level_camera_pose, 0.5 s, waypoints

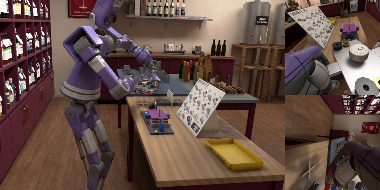R -26 499 2019, 66 57 48, -59 0 81, 12, tips 16 29 124, 16 66 125, 6 45 63, -10 42 56. L 89 497 2105, -30 92 -23, -59 0 80, 12, tips 15 -28 124, 15 -65 125, 6 -45 63, -10 -43 56. Base. Camera 618, 1 25 97, 100 -4 0
R494625755566557548441500581012t500500500i500500500m500500500r500500500 L522624776470592477441500580012t500500500i500500500m500500500r500500500 B500500500

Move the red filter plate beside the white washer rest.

R493641761564557551438500579000t500515496i501486496r500499500 L521640784471593477438500578000t502482495i503517494r500500501 B499500500
